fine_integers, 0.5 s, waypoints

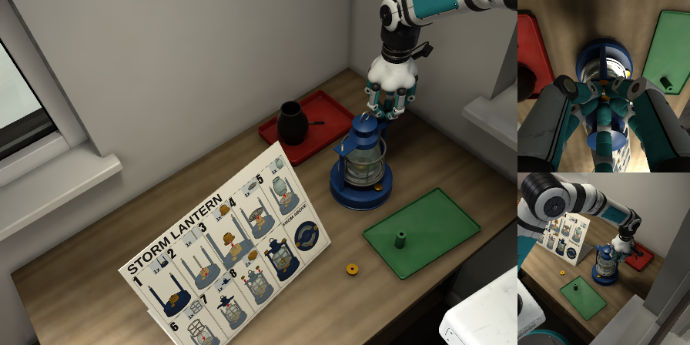R 617 -48 231, -2 7 -100, -65 75 6, 14, tips 0 -15 146, 14 -5 146, 9 12 146, -9 13 146, -14 -5 147. Base. Camera 8 520 1065, 58 -22 -78, -49 -86 -12
61715,-4802,23103,-10912,29341,1115,1435,0,-1537,14604,1434,-453,14625,864,1215,14635,-865,1255,14639,-1430,-505,14654,0,0,0

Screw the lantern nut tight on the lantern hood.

61673,-4806,22147,778,31493,1055,1403,0,-1547,14691,1460,-480,14706,846,1188,14618,-845,1240,14631,-1419,-550,14676,16,1,0
